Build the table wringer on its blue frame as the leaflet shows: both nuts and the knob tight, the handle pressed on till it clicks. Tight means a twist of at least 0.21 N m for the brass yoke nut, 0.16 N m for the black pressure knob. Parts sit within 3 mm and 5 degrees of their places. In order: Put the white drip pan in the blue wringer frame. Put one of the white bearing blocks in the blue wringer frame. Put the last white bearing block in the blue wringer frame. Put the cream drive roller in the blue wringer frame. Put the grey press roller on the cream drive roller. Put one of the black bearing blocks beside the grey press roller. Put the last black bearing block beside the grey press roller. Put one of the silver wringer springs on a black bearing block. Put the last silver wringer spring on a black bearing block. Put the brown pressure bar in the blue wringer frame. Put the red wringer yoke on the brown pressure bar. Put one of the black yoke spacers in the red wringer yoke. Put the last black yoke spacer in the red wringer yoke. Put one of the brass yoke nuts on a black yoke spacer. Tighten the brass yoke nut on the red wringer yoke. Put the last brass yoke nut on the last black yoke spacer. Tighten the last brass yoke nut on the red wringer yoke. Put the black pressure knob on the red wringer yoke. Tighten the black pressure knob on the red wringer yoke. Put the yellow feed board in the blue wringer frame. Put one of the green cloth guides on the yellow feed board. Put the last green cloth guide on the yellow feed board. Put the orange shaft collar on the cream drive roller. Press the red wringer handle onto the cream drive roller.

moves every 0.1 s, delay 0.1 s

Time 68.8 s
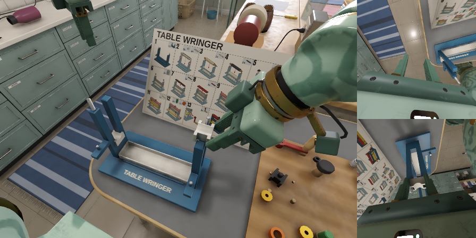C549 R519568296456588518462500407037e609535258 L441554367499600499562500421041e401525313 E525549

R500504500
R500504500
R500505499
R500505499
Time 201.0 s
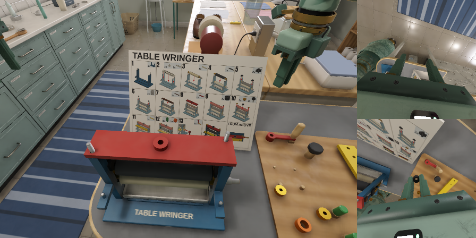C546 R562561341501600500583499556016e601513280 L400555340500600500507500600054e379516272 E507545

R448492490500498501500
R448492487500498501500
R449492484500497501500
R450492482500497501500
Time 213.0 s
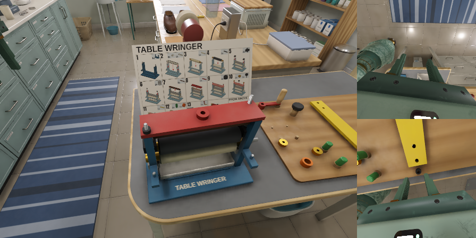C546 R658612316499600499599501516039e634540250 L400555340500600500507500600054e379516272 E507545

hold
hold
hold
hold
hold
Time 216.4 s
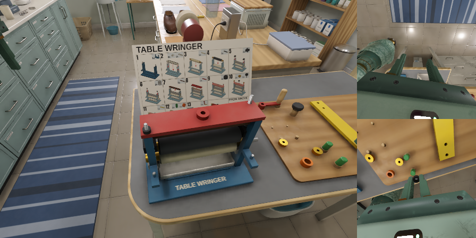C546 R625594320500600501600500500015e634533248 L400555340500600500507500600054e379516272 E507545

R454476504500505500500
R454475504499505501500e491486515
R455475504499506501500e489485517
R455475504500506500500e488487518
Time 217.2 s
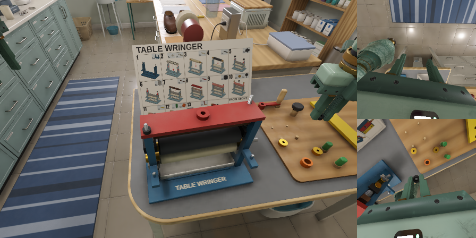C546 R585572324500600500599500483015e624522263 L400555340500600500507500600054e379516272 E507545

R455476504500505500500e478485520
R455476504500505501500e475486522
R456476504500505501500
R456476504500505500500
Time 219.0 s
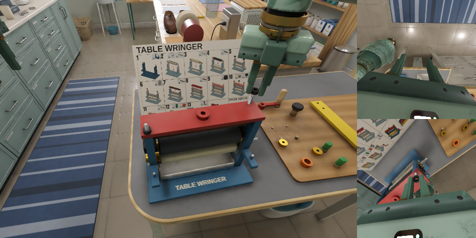C546 R546559328500600500595500468015e600514281 L400556340500600500507500600054e379516272 E507545

R499505500
R500505499
R500505499
R500505499
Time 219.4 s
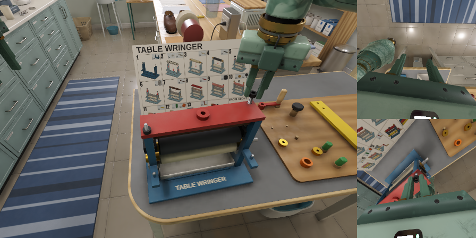C546 R545561328499600501595501468015e601515281 L400556340500600500507500600054e379516272 E507545

R500505499
R500504499
R500504500
R500505500
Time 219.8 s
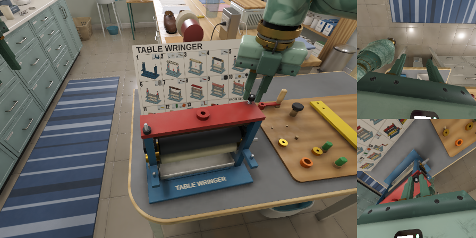C546 R545564328499600501595501468015e601517282 L400556340500600500507500600054e379516272 E507545

R500505499
R500504499
R500504499
R500505499
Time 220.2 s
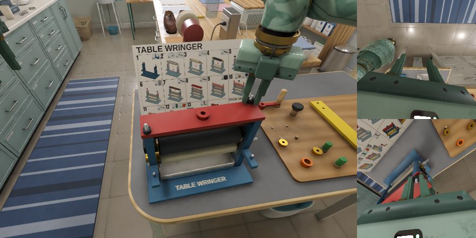C546 R545566328499600501595501468015e602518282 L400556340500600500507500600054e379516272 E507545

R500505500
R500505500
hold
R500500500
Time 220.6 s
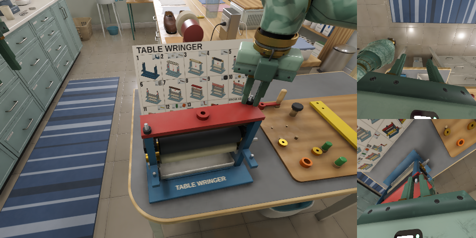C546 R545566328499600501595501468015e602518282 L400556340500600500507500600054e379517272 E507545

hold
hold
hold
hold
hold
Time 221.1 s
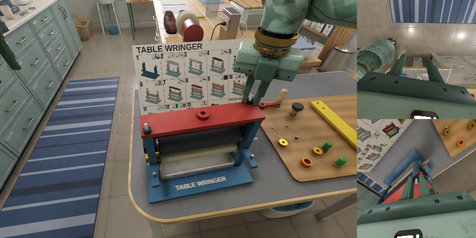C546 R545566328499600501595501468015e602518282 L400556340500600500507500600054e379516272 E507545

R500500499500500500535
hold
hold
hold
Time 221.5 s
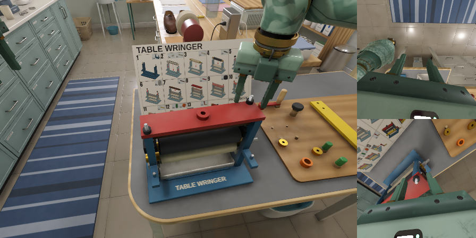C546 R545566328499600501595501468050e602518282 L400556340500600500507500600054e379516272 E507545

hold
R500489500500499500500
R501475500
R509471501500497500500
R522474503500494499500
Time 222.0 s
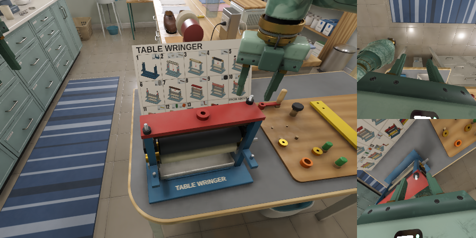C546 R547558328499600501596501470050e602513280 L400556340500600500507500600054e379516272 E507545

R533492505499492499500
R539515506499492500500
R542528507500492500500
R542530507500492500500
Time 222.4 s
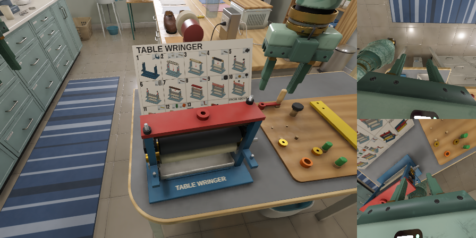C546 R563562331499600500598501483050e609515275 L400556340500600500507500600054e379517272 E507545

R540531506500492500500
R538533505500492499500
R536537505500492499500
R532539505500491500500
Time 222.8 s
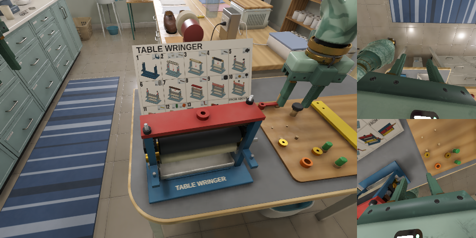C546 R580577334500600500600500495050e617523272 L400556340500600500507500600054e379516272 E507545

R527543503500491500500
R521545503501492499500
R515546502501493499500
R510544501500493500500
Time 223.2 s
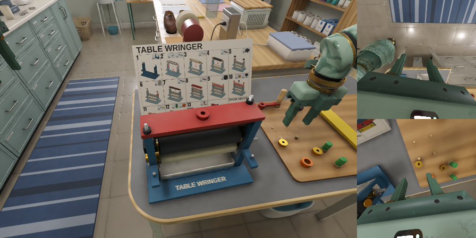C546 R590597336500600500600500508050e620533271 L400556340500600500507500600054e379516272 E507545

R506537500500494500500
R502528499501495500500
R500516499501497500500
R500505499
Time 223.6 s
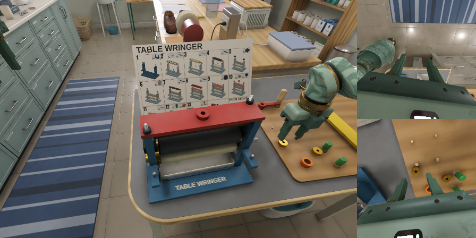C546 R592610336500600500599500516050e619539271 L400556340500600500507500600054e379516272 E507545

hold
hold
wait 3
R500509501
R499518503
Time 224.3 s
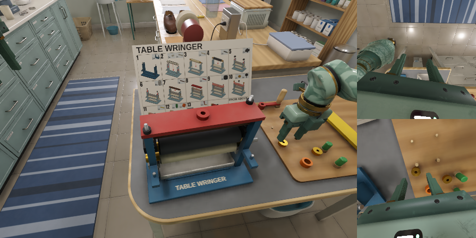C546 R592611336500600500599500516050e619540271 L400556340500600500507500600054e379516272 E507545

R499520502
R500517501
R500513500
R500509499
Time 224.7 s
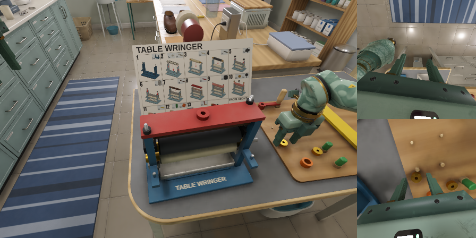C546 R592619337500600500599500516050e618545273 L400556340500600500507500600054e379516272 E507545

R500505499
hold
hold
R500500500500500500460
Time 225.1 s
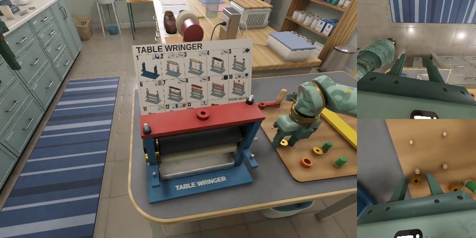C546 R592621337500600500599500516050e618545273 L400556340500600500507500600054e379516272 E507545

R500500500500500500460
R500500500500500500460
R500500499500500500490
R500500499500500500490
R500500499500501500490
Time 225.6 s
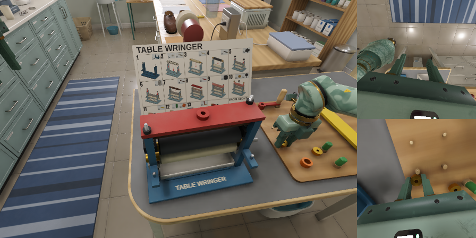C546 R592621337500600500599500516026e618545273 L400556340500600500507500600054e379516272 E507545

hold
hold
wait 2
R500485500500496500500
R500469500500492500500
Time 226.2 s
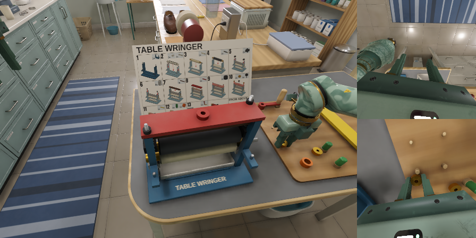C546 R592621337500600499599500516026e618544272 L400556340500600500507500600054e379517272 E507545

R500457500500485500500
R500451500499479500500
R498447500499476500500
R496445500500475500500
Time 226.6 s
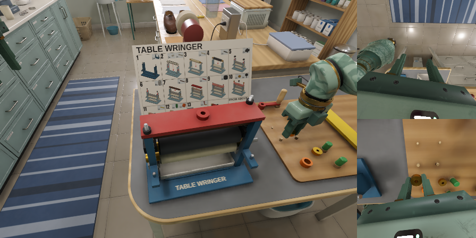C546 R592601337500600500591500540026e619533271 L400556340500600500507500600054e379516272 E507545

R494445501500475500500
R490446501499475501500
R485447501499475500500
R480449501499475500500
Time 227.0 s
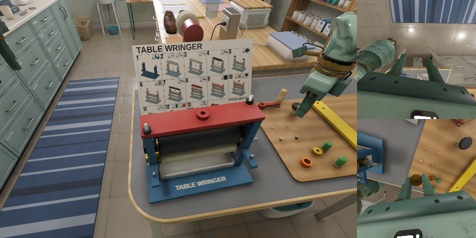C546 R588577337500600500569500572026e616520271 L400556340500600500507500600054e379516272 E507545

R473453502500475500500
R466458502500475500500
R459467502500475500500
R453476502500475500500
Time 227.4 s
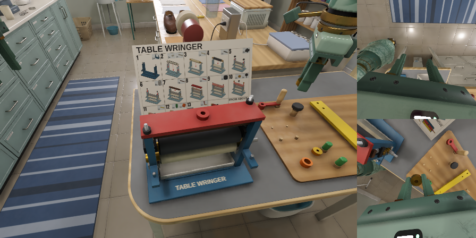C546 R575557338501600500536500593026e606509275 L400556340500600500507500600054e379516272 E507545

R449486502500475501500
R446493502500475501500
R446497500500475501500
R446498497500475500500
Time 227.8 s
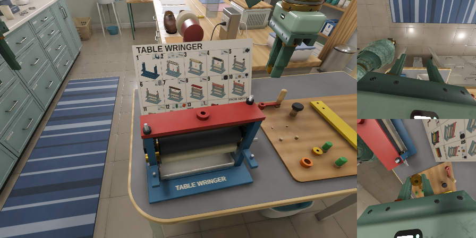C546 R552552339500600500498500600026e592505282 L400556340500600500507500600054e379516272 E507545

R446498493500475500500
R447498489500475501500
R449498484500475501500
R450498480500475501500
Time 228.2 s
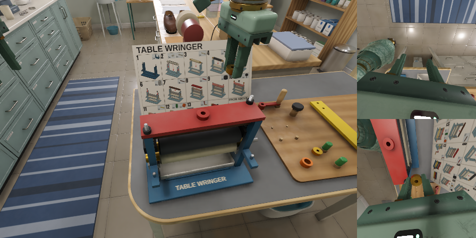C546 R528551335501600500460501591026e578504286 L400556340500600500507500600054e379516272 E507545

R452498475500475501500
R454498470500475501500
R457498466500475501500
R459499465500475501500
